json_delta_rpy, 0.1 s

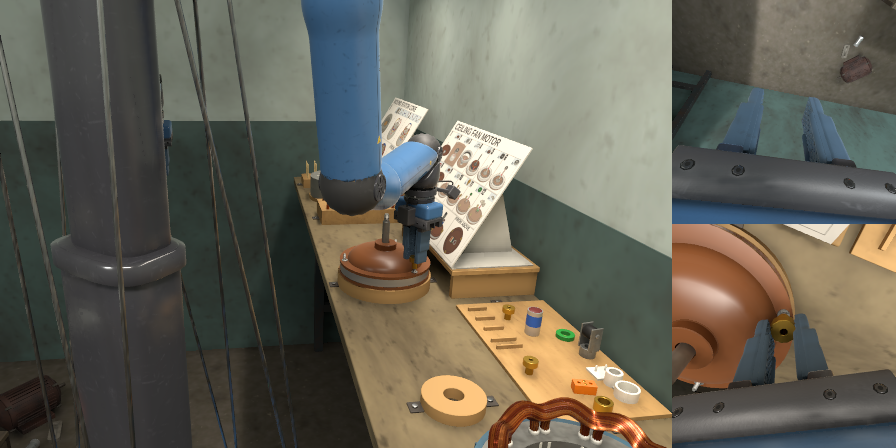R 474 -194 94, 0 0 -100, -35 -94 0, 23. L 347 458 217, 19 18 -97, -67 74 1, 40. Base. Camera -520 -591 515, 81 49 -32, 52 -85 2

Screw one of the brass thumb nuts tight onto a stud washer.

{"right": {"position": {"x": 0.0, "y": 0.6, "z": -2.1}, "grip": 0.18}}
